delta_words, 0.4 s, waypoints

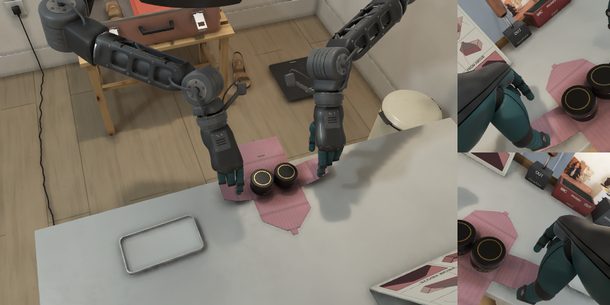R 20 816 555, 9 100 2, 31 -1 -95, 43, tips 15 7 124, 15 87 126, 6 44 74, -10 40 66. L 215 815 603, -4 100 -4, -12 3 99, 40, tips 15 -9 124, 15 -85 126, 7 -44 74, -10 -40 66. Base. Camera 1723, 1 80 61, 100 -1 0

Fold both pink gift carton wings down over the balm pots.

R left 31 down 3 away 15 tipaway 4 tipright 13 open 24t500484500i500516499m500499499r500500500 L right 13 up 2 near 3 tipnear 6 cw 27 tipleft 5 open 5t500503500i500497500m500500500r500500500 B500500500
